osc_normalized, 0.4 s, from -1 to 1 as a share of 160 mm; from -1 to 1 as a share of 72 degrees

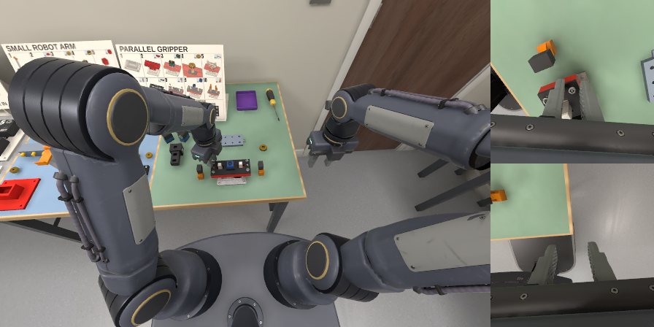R 337 -249 172, 0 0 -100, 0 -100 0, 40. L 428 87 78, 0 0 -100, 89 -46 0, 19. Base. Head -4 58. Camera 41 -6 670, 53 -4 -85, -7 -100 0

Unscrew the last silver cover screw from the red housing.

[0.000, 0.000, 0.000, 0.000, 0.000, 0.000, 0.27, 0.009, -0.014, -0.006, 0.001, 0.001, -0.336, 0.71, 0.000, 0.000, 0.000, 0.000, 0.000]
